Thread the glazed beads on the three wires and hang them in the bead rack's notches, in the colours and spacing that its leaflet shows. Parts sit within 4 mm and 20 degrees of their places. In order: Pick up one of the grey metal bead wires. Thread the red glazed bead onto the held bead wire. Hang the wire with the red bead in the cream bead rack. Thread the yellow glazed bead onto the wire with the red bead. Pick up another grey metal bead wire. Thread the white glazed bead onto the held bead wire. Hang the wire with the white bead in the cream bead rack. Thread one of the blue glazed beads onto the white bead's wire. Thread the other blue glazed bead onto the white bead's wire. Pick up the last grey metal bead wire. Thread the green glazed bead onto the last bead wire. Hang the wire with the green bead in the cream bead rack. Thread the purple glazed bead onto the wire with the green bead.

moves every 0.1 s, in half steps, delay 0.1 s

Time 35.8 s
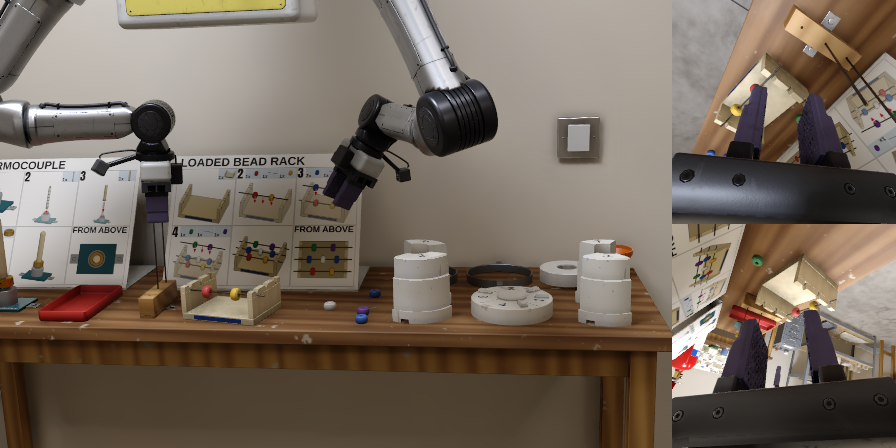C512 R497574669448585504543530415034e545528590 L413576654494600505490494599030e335521649

L458498518546582538500
R500504498500500498506 L464498517557576540500
R497516490499502490500 L474506518565570541500
R493536483497504478500 L482518517569564542500
R487570466496508458500 L494534513571562542500e525522476
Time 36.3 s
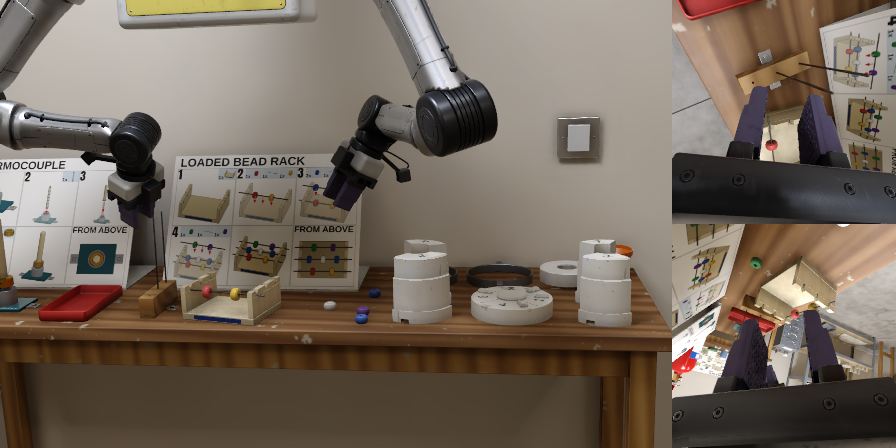C512 R496576668452587504544528415039e543528589 L402576659484578561569465563030e335521653

R485598454494510444500 L501546510569562542500e527522462
R480616450493510442500 L505554505569562542500
R486616460494508448500 L509556505569562540500
R492600475497506464500 L511552506564558537500
R496576484499504478500 L508546501553550532500
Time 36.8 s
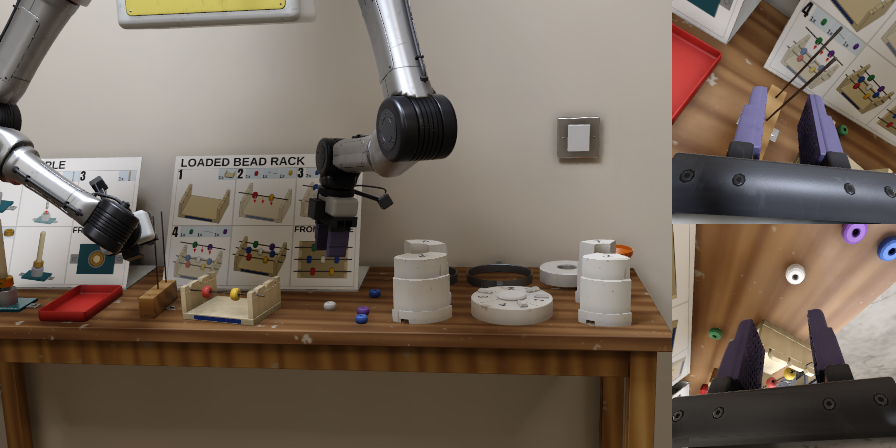C512 R493600659490600500544505411040e528531586 L403588661507529596597475501030e342526649

R499548494 L508536499540538524500e529518490
R500526498 L506526499527526518500
R500510500 L502514498514512510500
hold
L500500502500500500500
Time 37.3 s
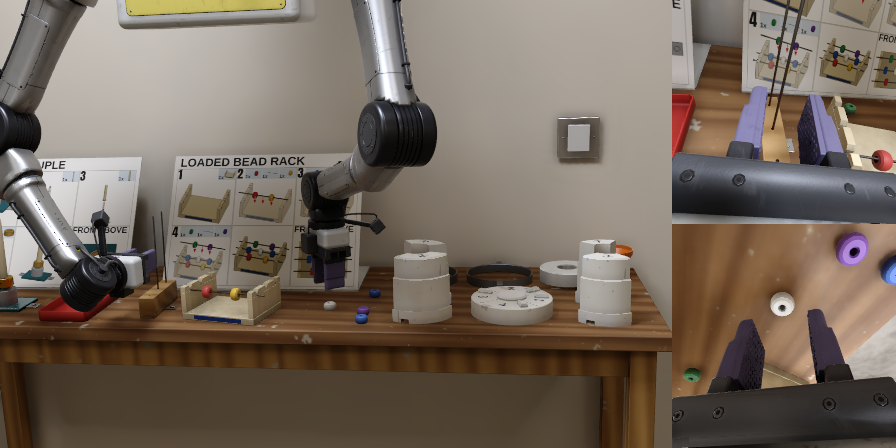C512 R492612657500600500543500410040e522533588 L405596661533500594594500467030e350531648

hold
hold
R502510500 L504500512500500500484
R500524500 L508500523
R500542500 L514500540
R500550500e499510520 L517500548
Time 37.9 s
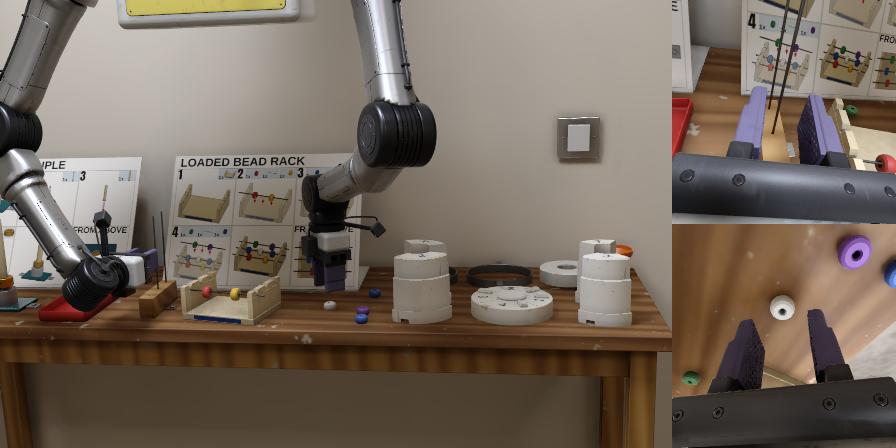C512 R492614657500600500543500410040e522533589 L406596663533500594594500467030e349531649

R502542500 L515500544
R502526502 L511500531
R498512498 L504500514
R498504498500500500478 L503500504500500500486
hold
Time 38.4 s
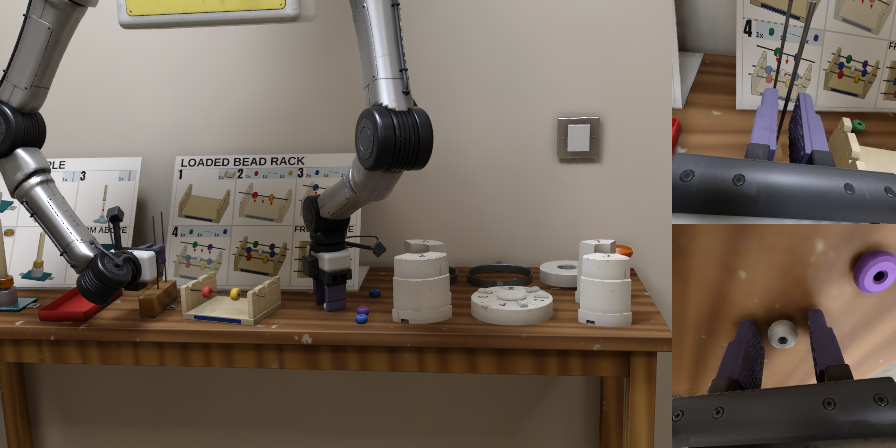C512 R492623657500600500543500410040e521535592 L409596672533500594594500467014e350531653

hold
hold
L502500500
hold
hold
